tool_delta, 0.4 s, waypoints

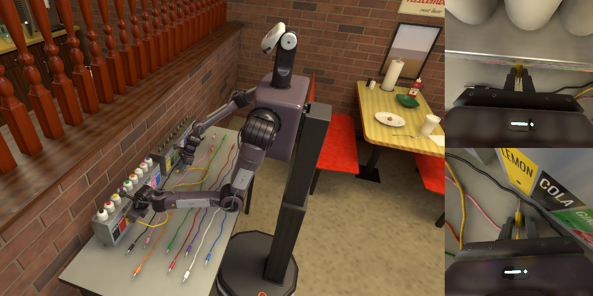R -198 1083 1229, -38 91 -17, -41 0 91, 26. L -363 1035 824, -41 90 13, 31 0 95, 13. Base. Camera 1878, 3 60 80, 100 -5 0

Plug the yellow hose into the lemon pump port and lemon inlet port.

R499500500500500500474 L496500498500499500487 B500500500
